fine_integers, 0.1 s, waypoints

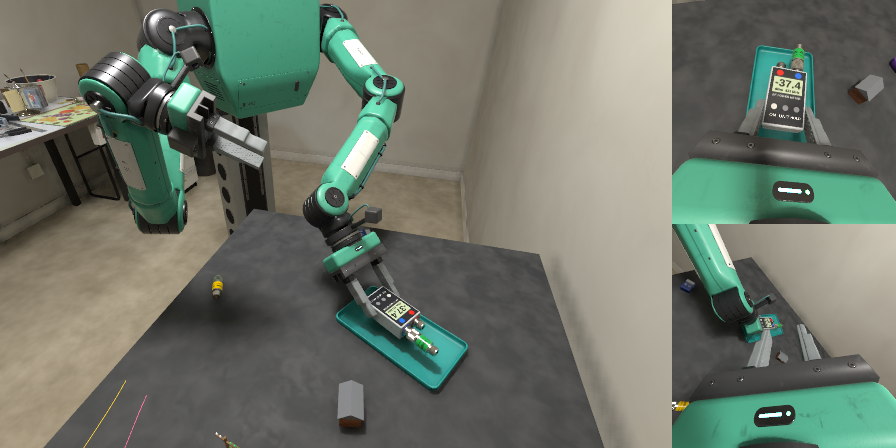R 580 -327 326, 66 62 -42, 64 -17 75, 38. L 746 -194 51, 76 1 -65, 1 -100 0, 55. Camera 1036 -575 538, -62 56 -56, 66 75 1
57999,-32654,32629,16648,19364,16122,3806,74597,-19415,5145,-28496,-201,-13041,5467

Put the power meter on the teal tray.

58060,-32616,32662,16450,19300,16154,3806,74536,-19427,3696,-28550,-233,-13035,4471
